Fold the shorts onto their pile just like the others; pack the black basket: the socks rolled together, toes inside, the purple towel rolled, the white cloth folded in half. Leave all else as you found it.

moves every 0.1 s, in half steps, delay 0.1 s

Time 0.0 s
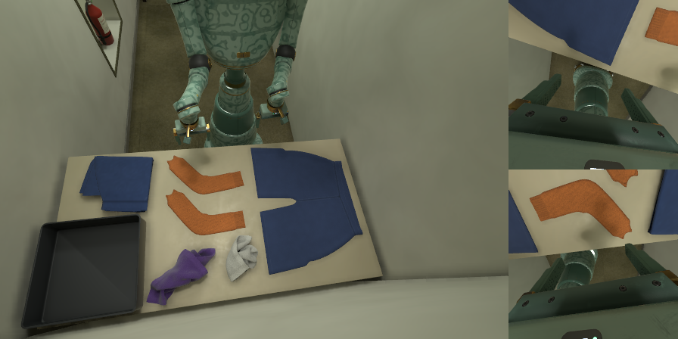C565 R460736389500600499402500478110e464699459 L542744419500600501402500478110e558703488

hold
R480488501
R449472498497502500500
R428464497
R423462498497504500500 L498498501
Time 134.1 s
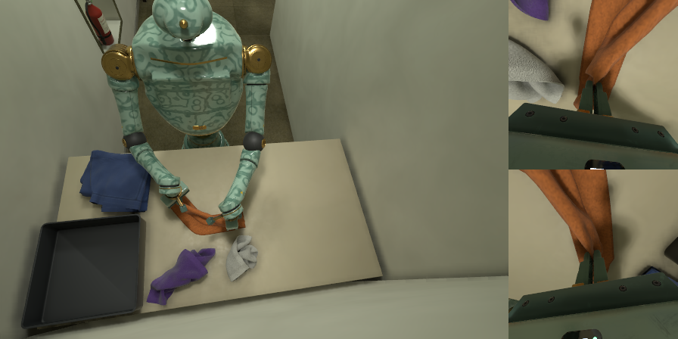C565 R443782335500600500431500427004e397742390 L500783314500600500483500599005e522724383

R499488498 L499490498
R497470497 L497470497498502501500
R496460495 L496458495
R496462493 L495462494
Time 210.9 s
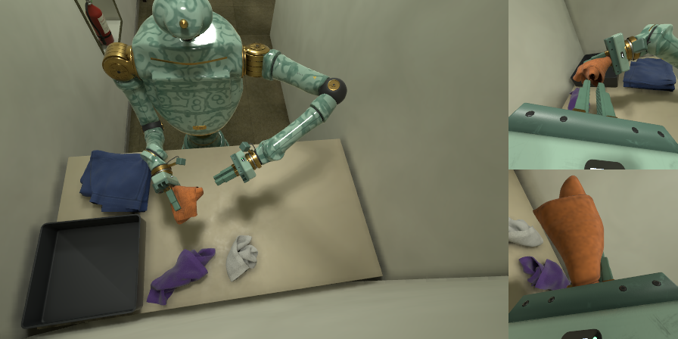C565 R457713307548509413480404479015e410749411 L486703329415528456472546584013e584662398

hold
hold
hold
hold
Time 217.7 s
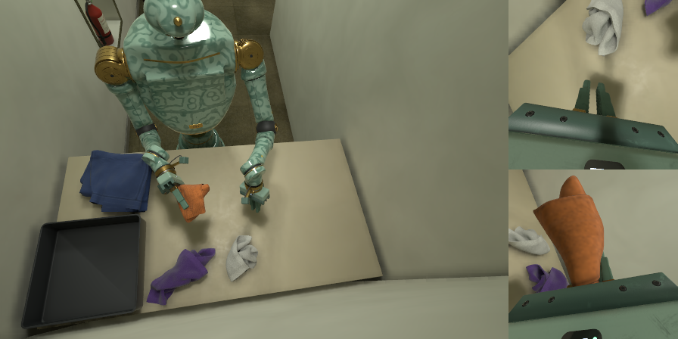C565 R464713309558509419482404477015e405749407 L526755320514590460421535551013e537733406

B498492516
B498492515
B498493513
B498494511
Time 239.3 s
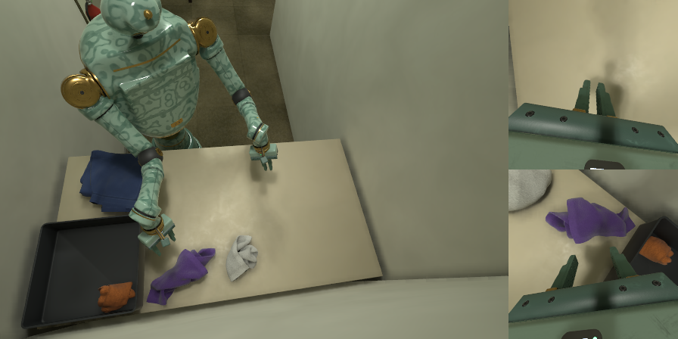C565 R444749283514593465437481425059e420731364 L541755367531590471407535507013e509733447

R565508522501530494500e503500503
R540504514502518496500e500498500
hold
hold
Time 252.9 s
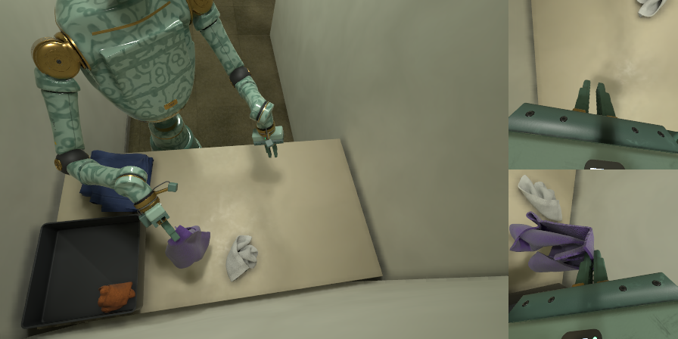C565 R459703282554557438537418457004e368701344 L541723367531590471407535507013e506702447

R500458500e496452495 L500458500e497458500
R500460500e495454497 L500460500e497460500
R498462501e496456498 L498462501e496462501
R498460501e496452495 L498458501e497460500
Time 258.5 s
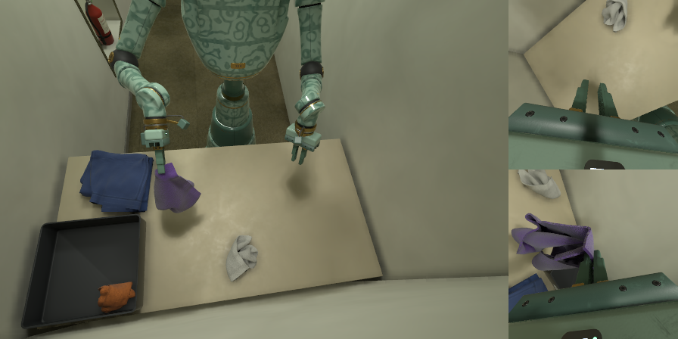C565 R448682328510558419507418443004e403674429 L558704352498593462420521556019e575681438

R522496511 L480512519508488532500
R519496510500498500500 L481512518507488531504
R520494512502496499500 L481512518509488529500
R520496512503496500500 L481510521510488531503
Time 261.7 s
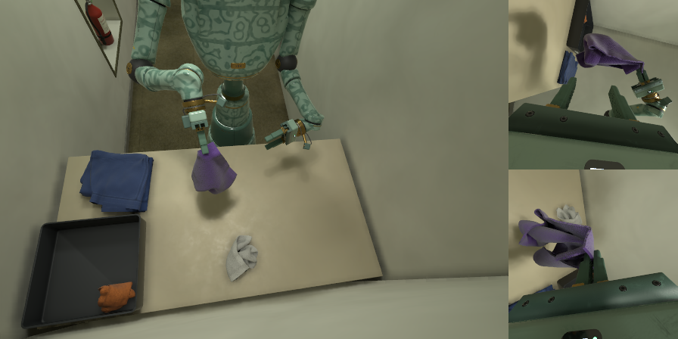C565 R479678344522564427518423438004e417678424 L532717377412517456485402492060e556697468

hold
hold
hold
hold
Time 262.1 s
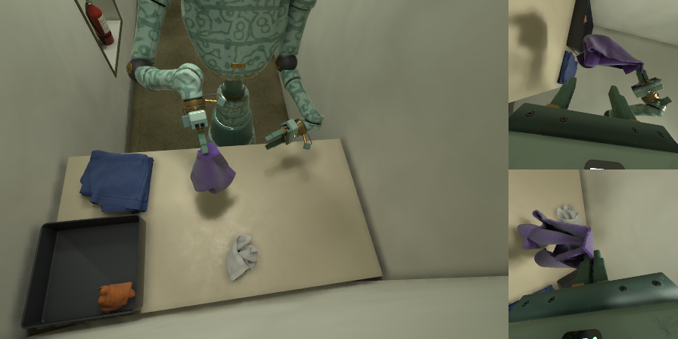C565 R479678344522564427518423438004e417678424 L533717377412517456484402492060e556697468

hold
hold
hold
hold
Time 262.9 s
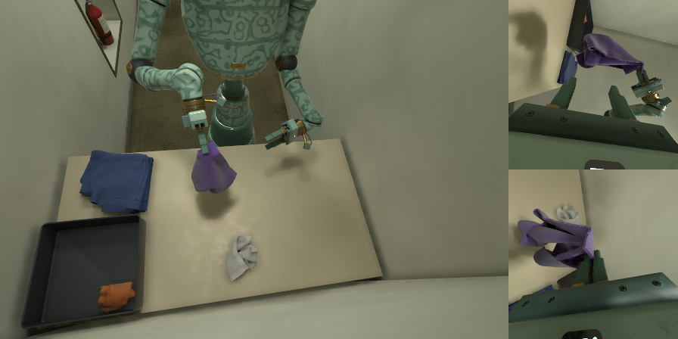C565 R479678344522564427518423438004e417678424 L533717377412517456484402492060e556697468

hold
hold
hold
hold
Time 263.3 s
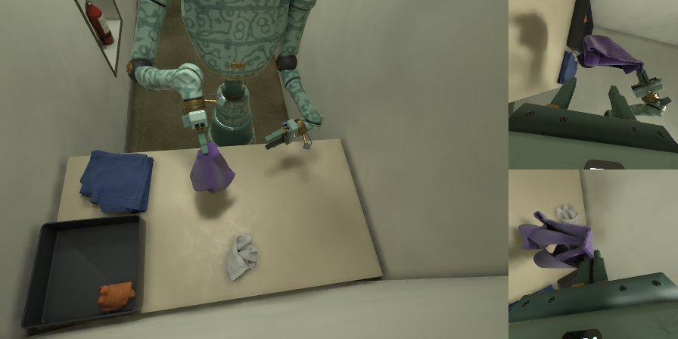C565 R479678344522564427518423438004e417678424 L533717377412517456484402492060e556697468

hold
hold
hold
hold
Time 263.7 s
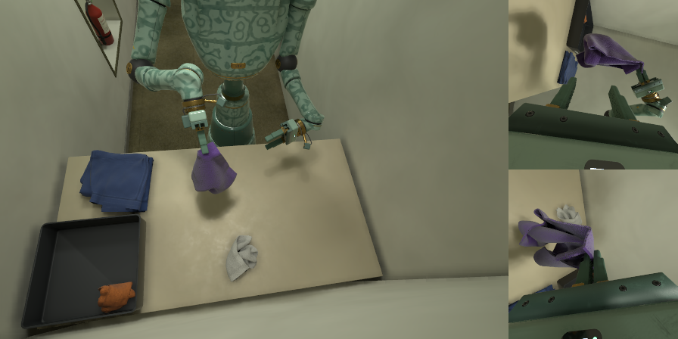C565 R479678344522564427518423438004e417678424 L533717377412517456484402492060e556697468

hold
hold
hold
hold
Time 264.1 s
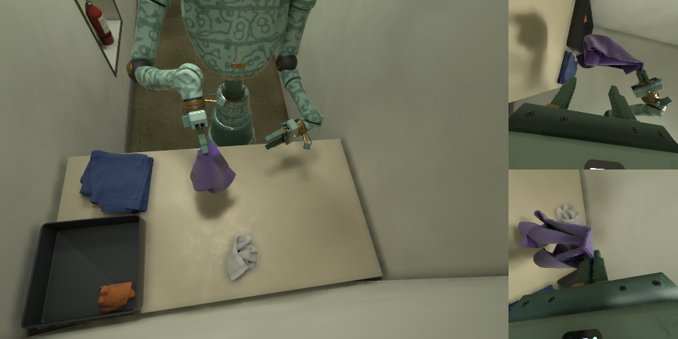C565 R479678344522564427518423438004e417678424 L533717377412517456484402492060e556697468

hold
hold
hold
hold
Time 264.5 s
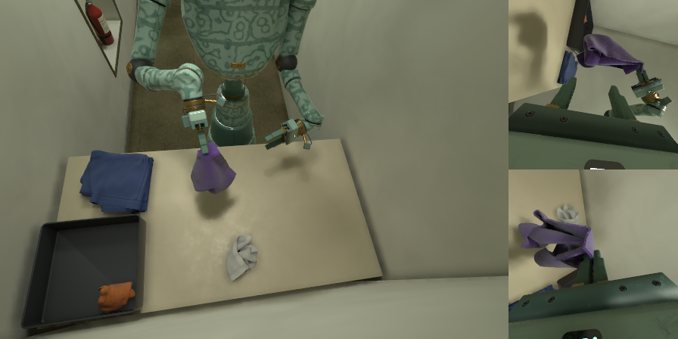C565 R479678344522564427518423438004e417678424 L533717377412517456484402492060e556697468

hold
hold
hold
hold
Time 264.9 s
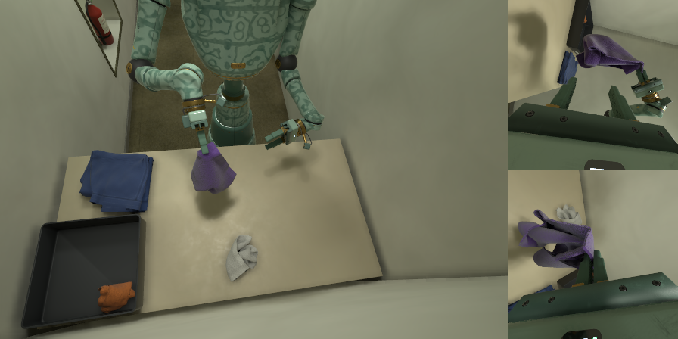C565 R479678344522564427518423438004e417678424 L533717377412517456484402492060e556697468

hold
hold
hold
hold
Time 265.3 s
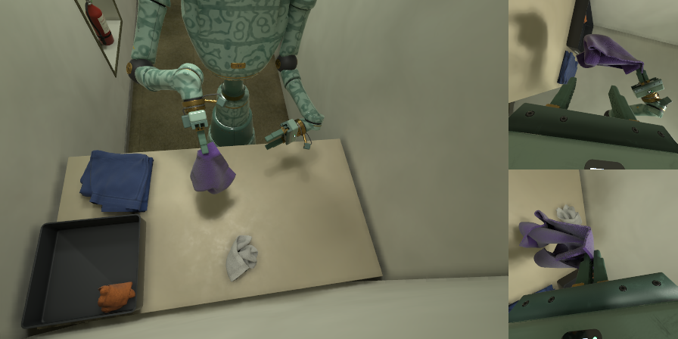C565 R479678344522564427518423438004e417678424 L533717377412517456484402492060e556697468

hold
hold
hold
hold
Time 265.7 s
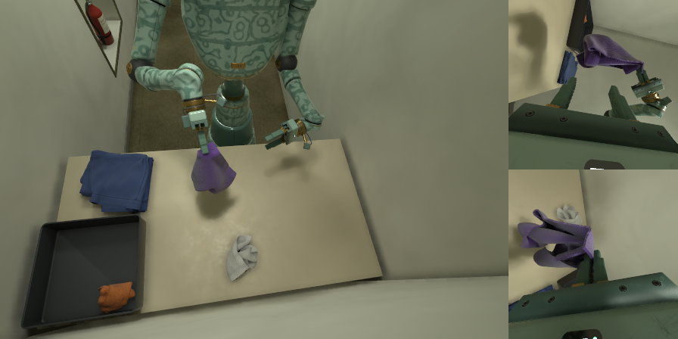C565 R479678344522564427518423438004e417678424 L533717377412517456484402492060e556697468

hold
hold
hold
hold
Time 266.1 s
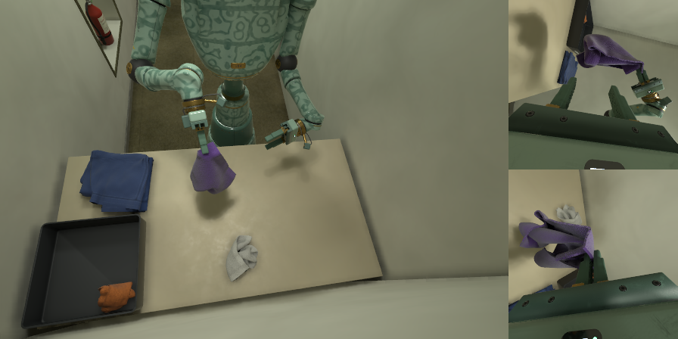C565 R479678344522564427518423438004e417678424 L533717377412517456484402492060e556697468

hold
hold
hold
hold
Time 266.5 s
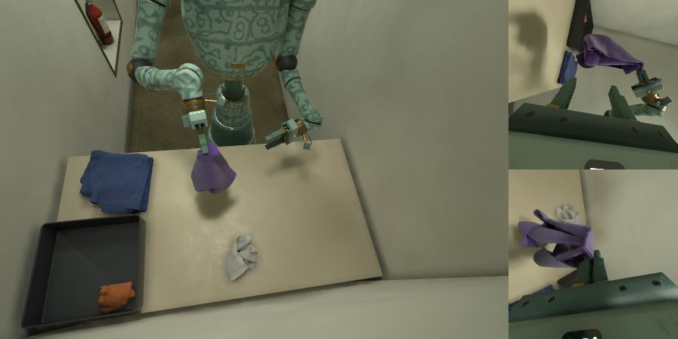C565 R479678344522564427518423438004e417678424 L533717377412517456484402492060e556697468

hold
hold
hold
hold
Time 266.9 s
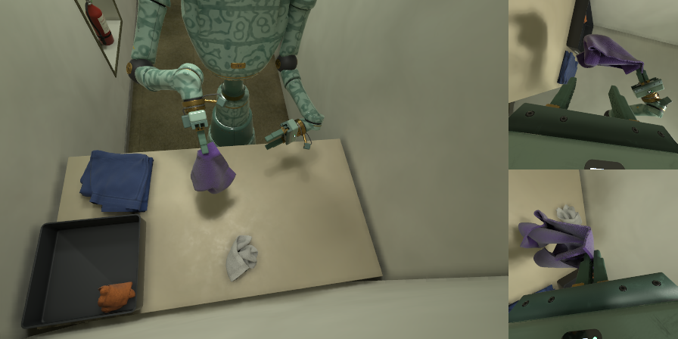C565 R479678344522564427518423438004e417678424 L533717377412517456484402492060e556697468

L474474485511502507500
L452448470523504515500
L441438463525504518500e503490466
L441438463525504518500e505490465
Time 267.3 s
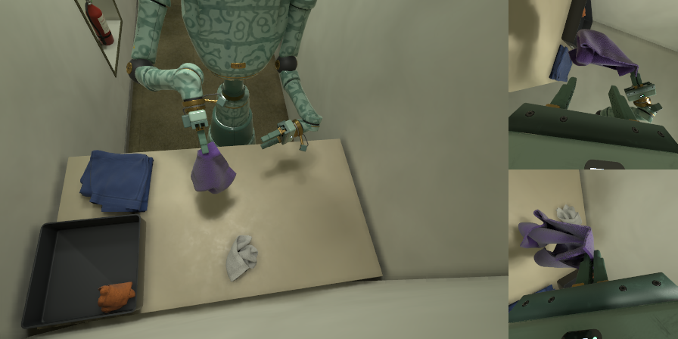C565 R479678344522564427518423438004e417678424 L524709371409515460493402480060e556695463

L445438465525504518500e495486460
L445438465525504518500e487482456
L442438465527506520500e482478453
L442438465525504518500
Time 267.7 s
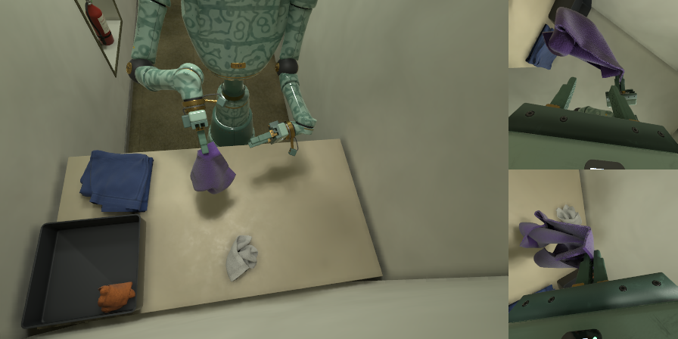C565 R479678344522564427518423438004e417678424 L512696363406510466505408461060e554692454

L443436462525504518500
L444438463525504518500
L444436463525504518500
L449442467524504516500e496472457
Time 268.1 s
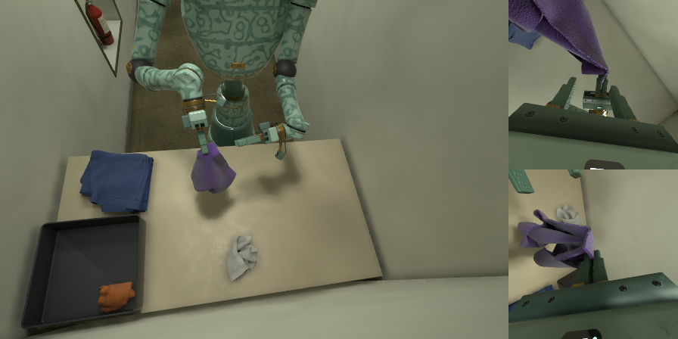C565 R479678344522564427518423438004e417678424 L501684356405504470514417446060e550687446

L469464481515502511500e505484475
L491486495
hold
hold
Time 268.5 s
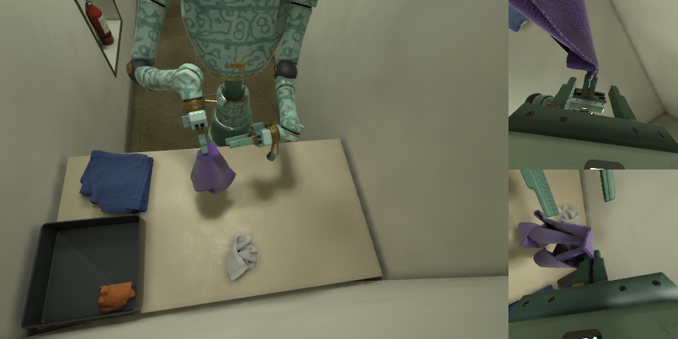C565 R479678344522564427518423438004e417678424 L495677352404500471518424438060e550683440

hold
L500500500
hold
hold
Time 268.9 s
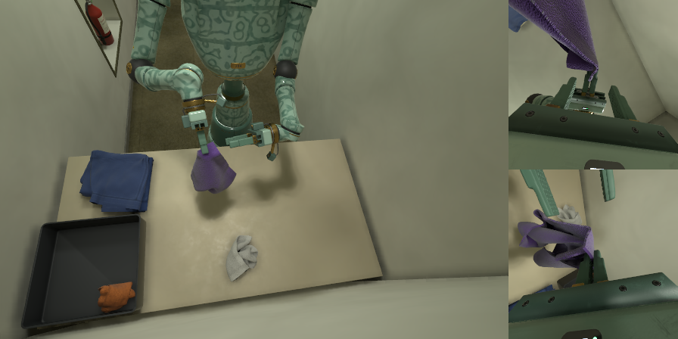C565 R479678344522564427518423438004e417678424 L495678352404500471518423438060e550683440

hold
L500500500500500500497
L496500498500500500497
L490498498
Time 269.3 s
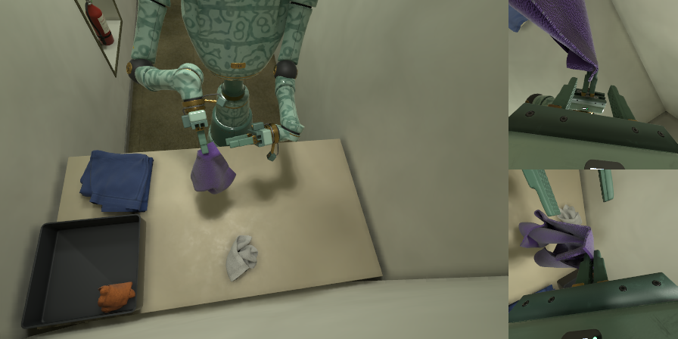C565 R479678344522564427518423438004e417678424 L495678352404500471518423438057e550683440

L489498499
L489500499
L490500498
L490500498
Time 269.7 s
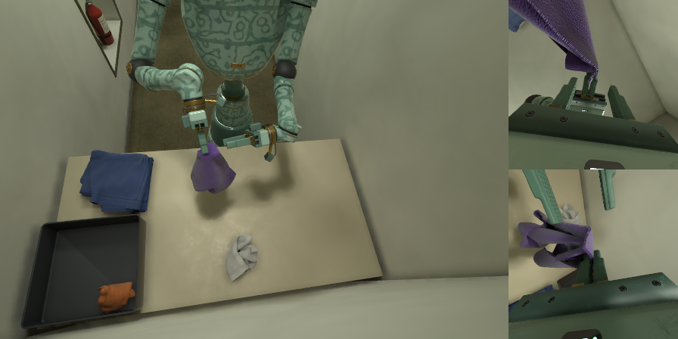C565 R479678344522564427518423438004e417678424 L493677351404500471518423438057e549682439

L489498496
L487498497e503496495
L487498497e506498495
L490500498e503498495
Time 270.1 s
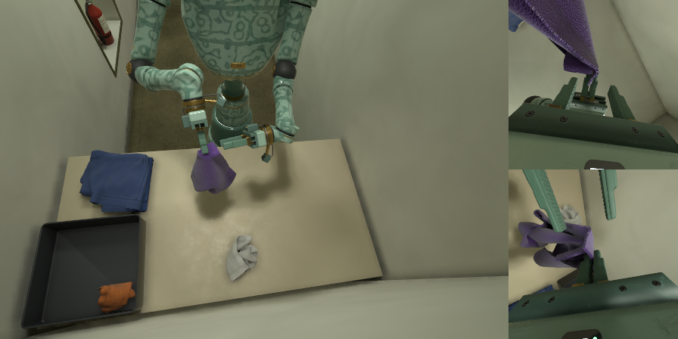C565 R479678344522564427518423438004e417678424 L490677351404500471518423438057e548682438

L490500498e501496494
L490498498e501496494
L490498498e501496494
L490500498e501496494
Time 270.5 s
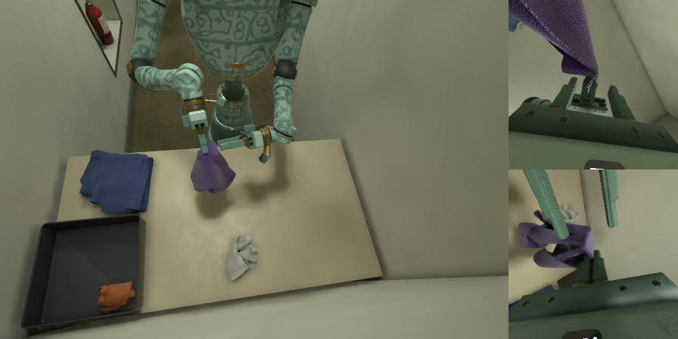C565 R479678344522564427518423438004e417678424 L488677350404500471518423438057e549681437

L490500498500500500497e501496494
L490500498e498496494
L489498496e495496494
L487498497e493496495
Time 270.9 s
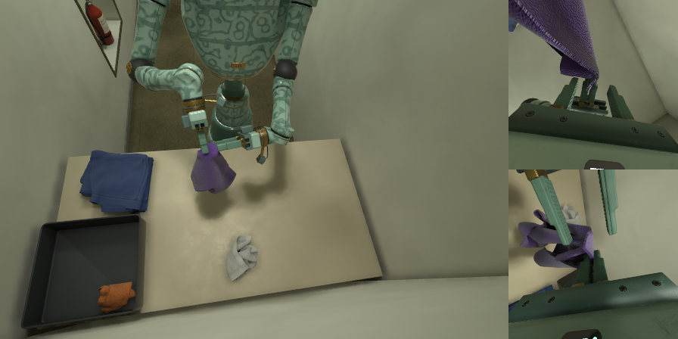C565 R479678344522564427518423438004e417678424 L486678349404500471518424438054e549680436

L489500499
L489500499
L490498498
L489498496
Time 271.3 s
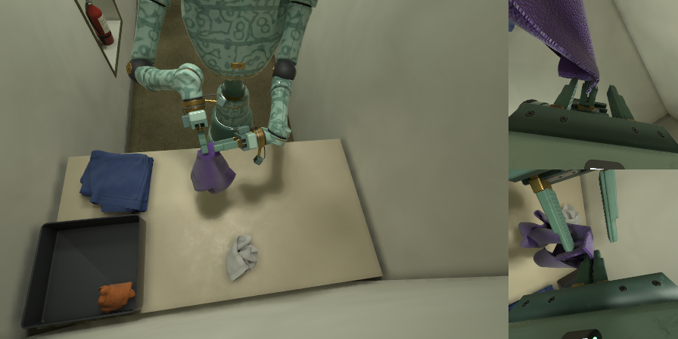C565 R479678344522564427518423438004e417678424 L483678348404500471518423438054e547679435

L492500496
hold
L500498503
hold
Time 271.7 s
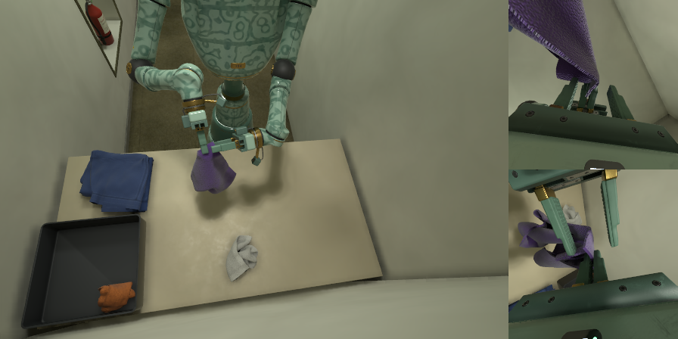C565 R479678344522564427518423438004e417678424 L482678348404500471518423438054e546678435

hold
L500500500500500500481
hold
hold
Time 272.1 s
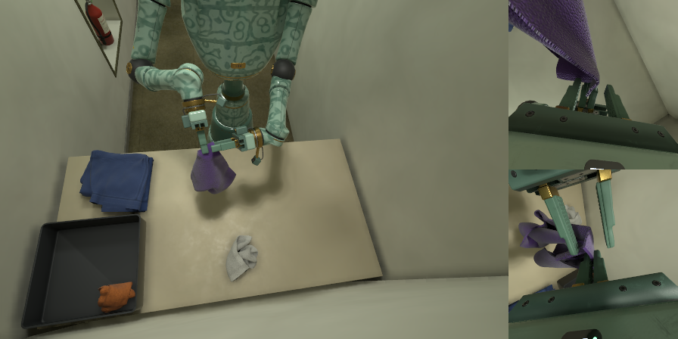C565 R479678344522564427518423438004e417678424 L482678348404500471518423438035e546678435

hold
L501498502500500500483
hold
hold
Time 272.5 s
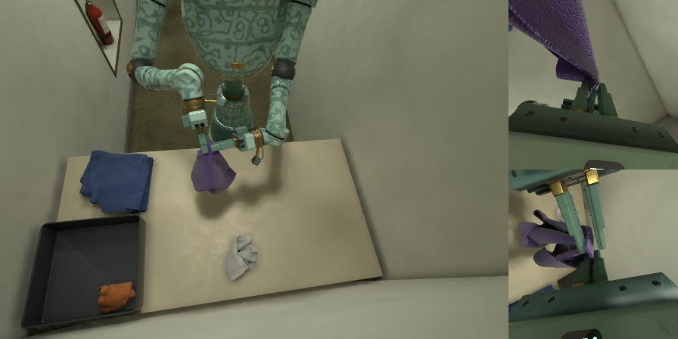C565 R479678344522564427518423438004e417678424 L482677348404500471518423438018e546678435

hold
L500500500500500500482
hold
L500496500
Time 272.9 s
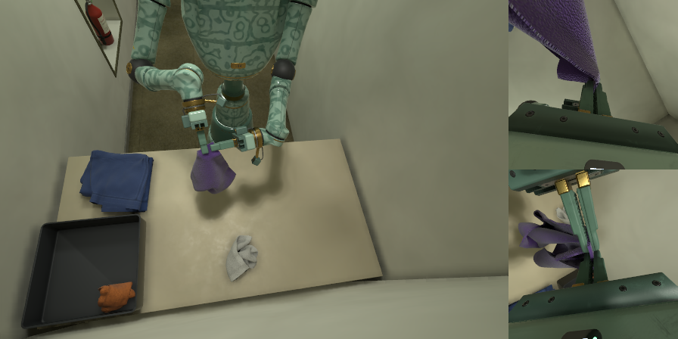C565 R479678344522564426518423438004e417678424 L482678348404500472518424438003e546678435

hold
L501498502500500500500
hold
L500498500
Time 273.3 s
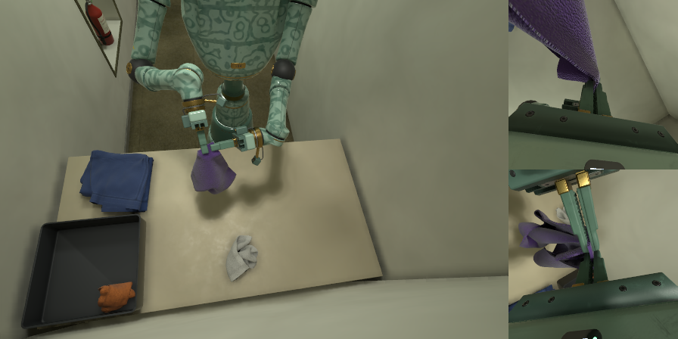C565 R479678344522564427518423438004e417678424 L482678348404501472518424438003e547678435

hold
hold
hold
R500500503500500500514
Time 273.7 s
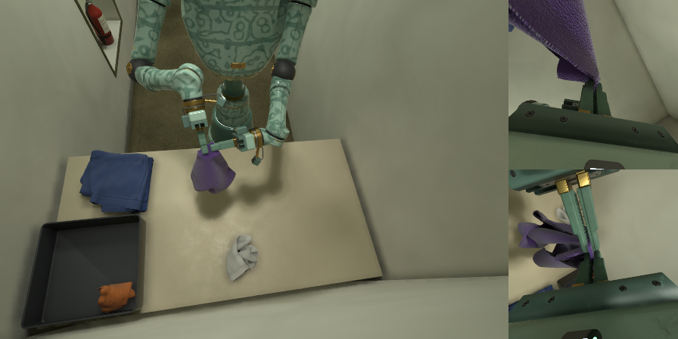C565 R479678344522564427518423438004e417678424 L482678348404501472518424438003e547678435

hold
hold
R500498500
R500498500500500500512
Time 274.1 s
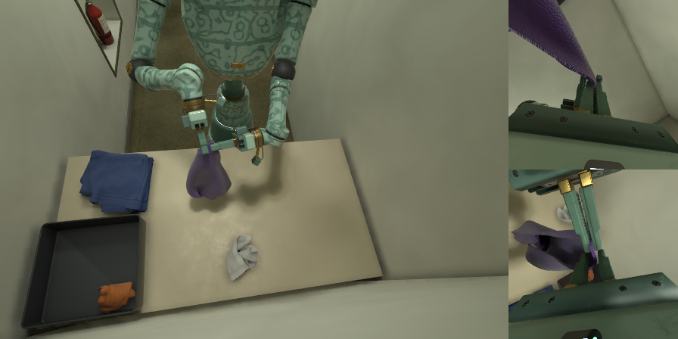C565 R479678344522564427518423438018e417678424 L482678348404500472518424438003e546678434

hold
hold
hold
hold
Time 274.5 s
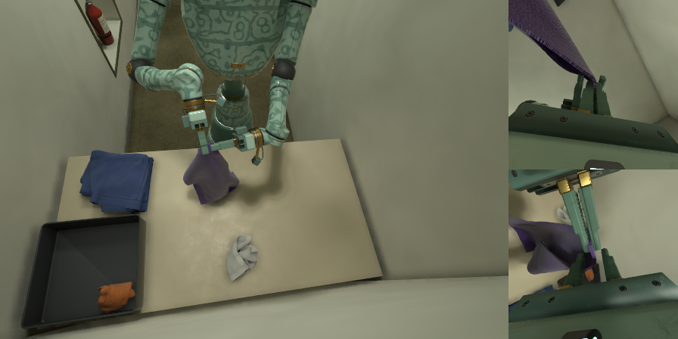C565 R479678344522564427518423438030e417678424 L482678348404500472518424438003e546678435

hold
hold
hold
R486470524498500501504
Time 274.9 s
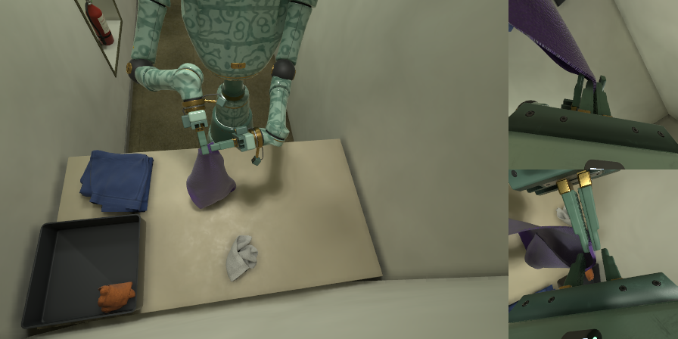C565 R479678344522564427518423438030e417678424 L482678348404501472518424438003e546678435

R470446548498498501508
R461458553496492498500
R459486547495486497505e436502545
R451514541491480495500
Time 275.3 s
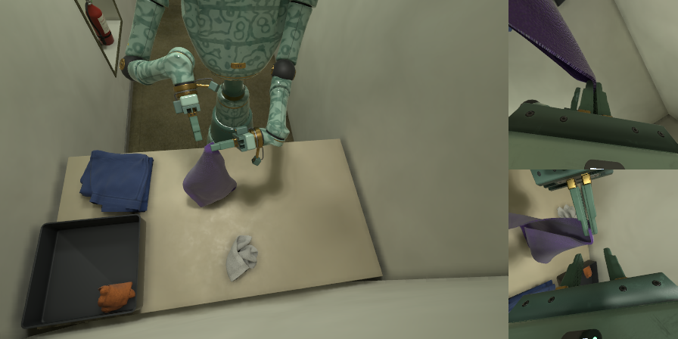C565 R471671354527562426520421442043e407677430 L482678348404501472518424438003e546678435

R446530535486474493504
R443540531484472493500
R445546527486472493503
R449550524486472493500
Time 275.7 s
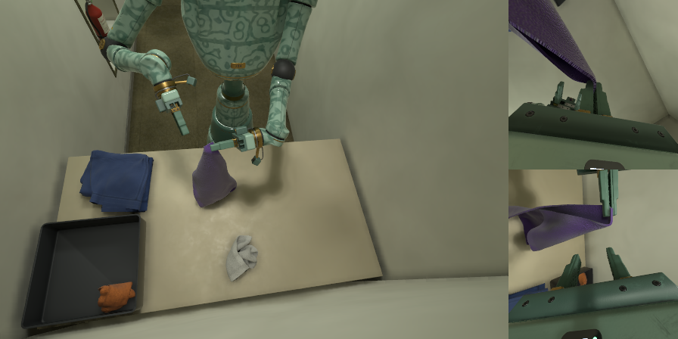C565 R461678360542553427526416453050e391675445 L482678348404501472518424438003e546678434

R454552517485474491503
R460554515487476490500e448444543
R463552512490476488500e453434515
R474540509492482491500e464438494
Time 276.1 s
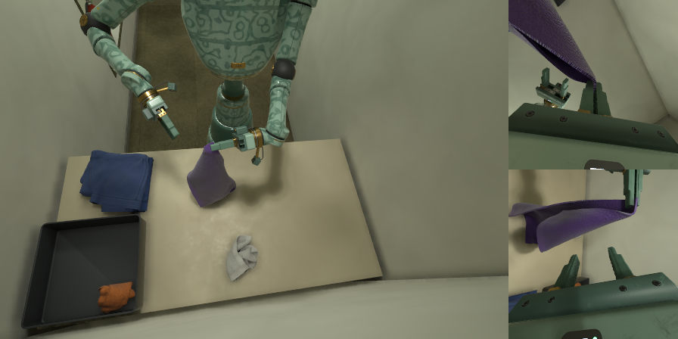C565 R451690363559544432528410467053e376664459 L482678348404501472518424438003e546678435

R481526502493490495500e476452484
R489522506496492495500e486464483
R487524503497494497503e494482489
R486524501496494498500e508518509 L501498502
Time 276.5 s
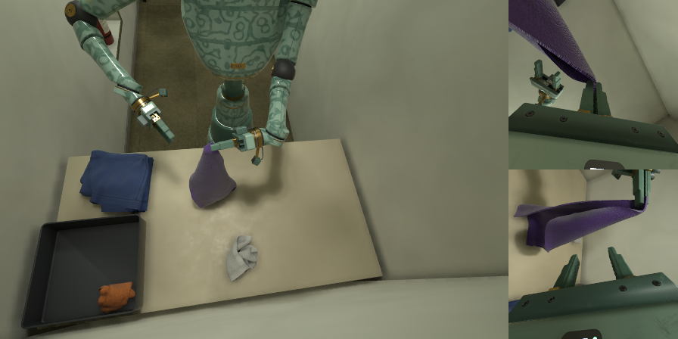C565 R447697364566538435526408472054e370653456 L482678348404501472518424438003e546678435

R486530501495490497500e528566534
R478550505492484494500e559610553
R469570507490480490504e586626548
R468582505490478488500e599614522
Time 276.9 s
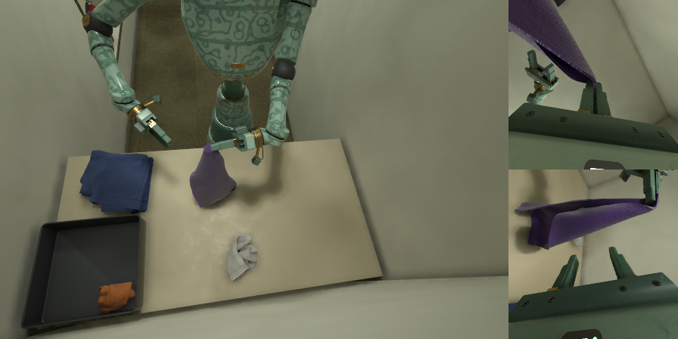C565 R442706365573533440525406479060e377666463 L482678348404501472518424438003e547678435

R477572503492482491500e584578495
R491540502496490495500e546538490
hold
hold
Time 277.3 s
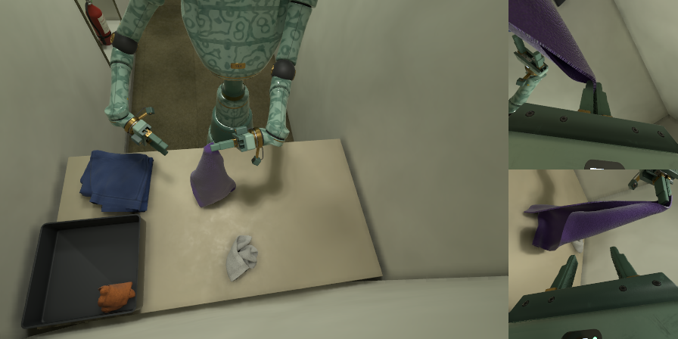C565 R438718365581526447522403486060e393683464 L482678347404501472518424438003e546678435

hold
R501500502
hold
hold
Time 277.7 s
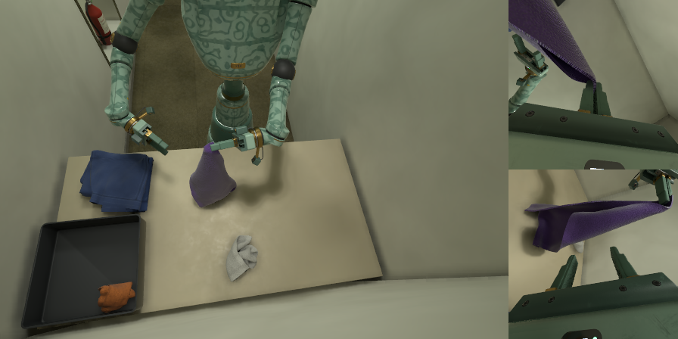C565 R438718365580526447522403486060e393683464 L482678348404501472518424438003e546678435

hold
hold
hold
hold
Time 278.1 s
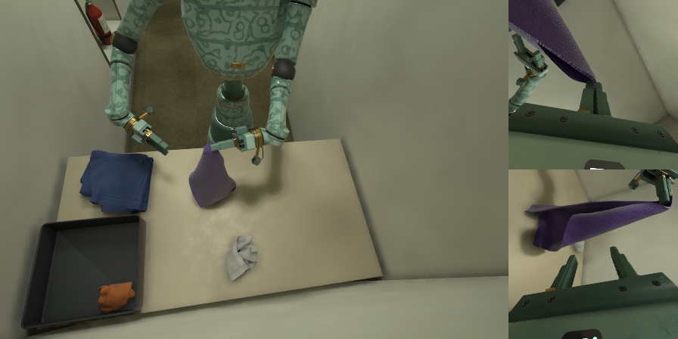C565 R438718365580526447522403486060e393683464 L482678348404501472518424438003e546678435

hold
hold
hold
hold
